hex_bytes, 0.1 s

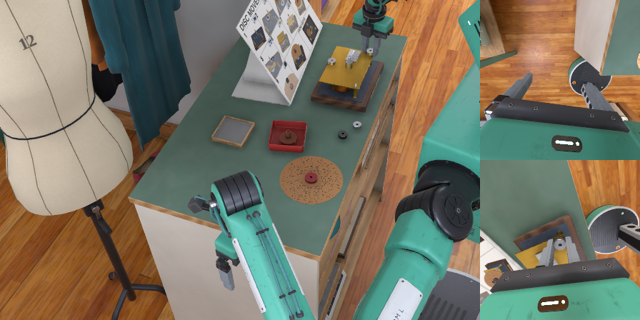R 305 1121 1459, 0 100 0, 79 0 -61, 23. L -72 985 634, 0 100 0, 57 0 82, 110. Base. Camera 1209, -6 73 68, 100 9 0

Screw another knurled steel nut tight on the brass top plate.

8007F9801800805AA8FFF800800800800800800000800800800
